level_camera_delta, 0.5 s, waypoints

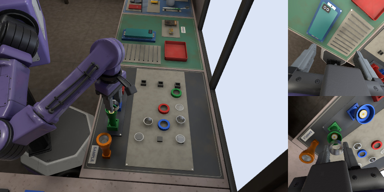R -79 564 457, 1 100 0, 54 -1 84, 35. L 5 491 1020, 0 100 0, 35 0 -94, 94. Base. Camera 722, 3 75 66, 100 -4 0

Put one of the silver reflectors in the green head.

R489502505500501501498 L501500500 B501500500
